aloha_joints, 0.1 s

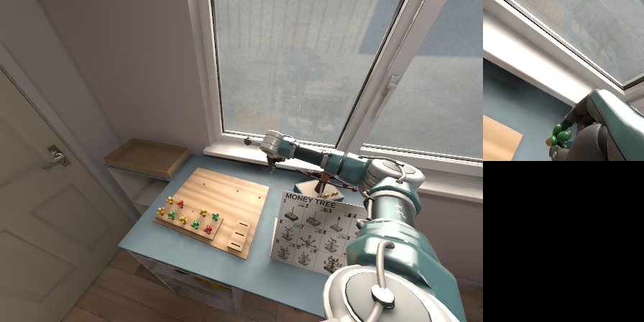R joints 60 71 -66 96 42 -83 83, 544 -457 1106, -3 -3 -100, 56 -83 1, 11, tips 15 29 124, 15 63 126, 6 45 63, -10 42 56, -22 42 51. Torso joints 884. Base. Head -30 40. Camera 127 -49 1616, 66 -38 -64, -50 -87 0
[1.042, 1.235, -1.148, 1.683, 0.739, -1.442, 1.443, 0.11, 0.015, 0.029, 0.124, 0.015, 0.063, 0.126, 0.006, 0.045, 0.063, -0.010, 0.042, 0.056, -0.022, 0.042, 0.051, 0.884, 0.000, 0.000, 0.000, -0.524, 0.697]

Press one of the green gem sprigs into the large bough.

[1.028, 1.307, -1.118, 1.610, 0.785, -1.367, 1.355, 0.00, 0.017, 0.046, 0.118, 0.018, 0.046, 0.120, 0.006, 0.045, 0.063, -0.011, 0.042, 0.056, -0.021, 0.041, 0.051, 0.885, 0.000, 0.000, 0.000, -0.523, 0.697]
